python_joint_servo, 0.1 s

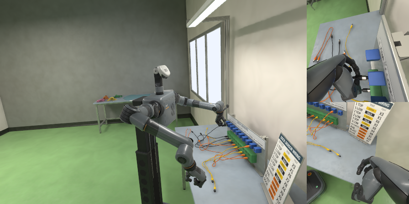R joints 15 106 -39 106 123 -47 -16, 423 -450 194, -38 17 -91, 89 34 -31, 12, tips 18 26 107, 26 66 109, 6 44 75, -13 40 67. L joints -8 72 -3 110 61 -88 166, 463 508 168, 52 -20 -83, 66 -51 54, 0, tips 14 -34 107, 25 -56 109, 6 -45 63, -14 -43 57. Torso joints 811. Base. Camera 686 -1325 849, -46 86 -22, 89 45 -9
right.servo_j([0.255, 1.850, -0.683, 1.855, 2.151, -0.822, -0.274])
right.gripper.move(0.012)
right.move_thumb(0.018, 0.026, 0.107)
right.move_index(0.026, 0.066, 0.109)
right.move_middle(0.006, 0.044, 0.075)
right.move_ring(-0.013, 0.040, 0.067)
left.servo_j([-0.144, 1.251, -0.055, 1.920, 1.063, -1.528, 2.890])
left.gripper.move(0.000)
left.move_thumb(0.014, -0.034, 0.107)
left.move_index(0.025, -0.056, 0.109)
left.move_middle(0.006, -0.045, 0.063)
left.move_ring(-0.014, -0.043, 0.057)
torso.move(0.811)
base.move(0.000, 0.000, 0.000)

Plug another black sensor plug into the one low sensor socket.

right.servo_j([0.256, 1.847, -0.682, 1.854, 2.147, -0.824, -0.271])
right.gripper.move(0.013)
right.move_index(0.026, 0.067, 0.109)
right.move_middle(0.006, 0.044, 0.074)
right.move_ring(-0.013, 0.040, 0.068)
left.servo_j([-0.137, 1.251, -0.059, 1.915, 1.063, -1.528, 2.888])
left.move_thumb(0.019, -0.047, 0.101)
left.move_index(0.024, -0.043, 0.101)
left.move_ring(-0.013, -0.042, 0.057)
